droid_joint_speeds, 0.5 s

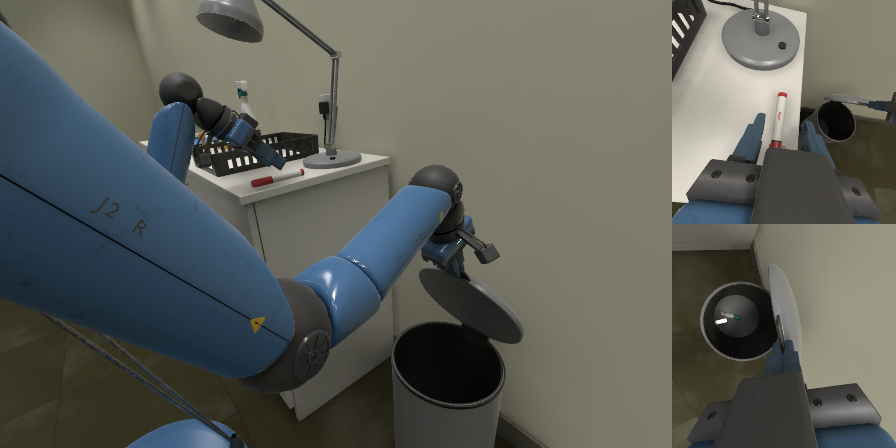R joints -13 25 79 1 -76 -79, 677 -79 588, 47 12 -88, 88 0 47, 5. L joints 16 7 145 13 -107 -8, 492 284 802, 71 -2 -70, -2 -100 0, 52. Torso joints 388. Camera 189 -398 933, 52 77 -38, 80 -59 -10

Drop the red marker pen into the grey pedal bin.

[0.00, 0.00, 0.00, 0.00, 0.00, 0.00, 1.00, 0.02, 0.00, 0.00, 0.00, -0.01, -0.01, 0.45, 0.000]
